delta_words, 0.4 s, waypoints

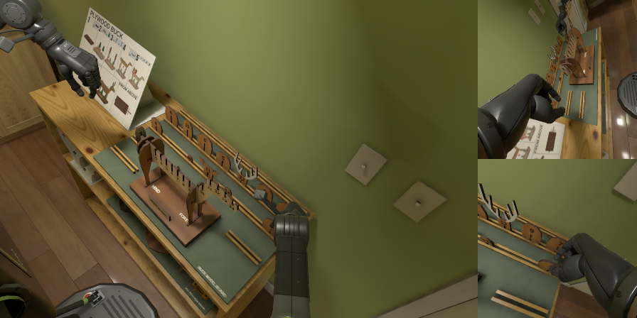R 215 741 397, -19 97 18, 69 0 73, 5, tips 15 32 124, 16 62 126, 7 43 74, -10 40 66, -21 39 59. L -342 551 644, 0 100 0, -99 0 15, 5, tips 15 -32 125, 15 -61 125, 7 -43 74, -10 -40 66, -21 -39 59. Base. Camera 1703, 11 76 64, 99 -14 0

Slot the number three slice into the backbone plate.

R down 8 tipaway 0 close 3t500503500i500497500m500500499r500500499l500500500 L right 0 close 1t500500499i500500500m500500500r500500499l500500500 B500500500
